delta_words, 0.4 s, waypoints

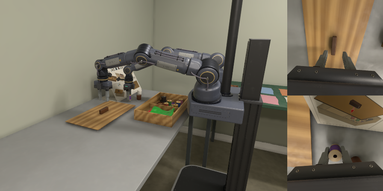R -113 477 1463, 0 100 0, 24 0 97, 32. L -257 402 1206, 0 100 0, 90 0 -43, 44. Base. Camera 510, 0 30 95, 100 -1 0

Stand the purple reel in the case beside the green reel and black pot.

R right 9 up 46 near 2 ccw 2 close 6 L right 0 B500500500
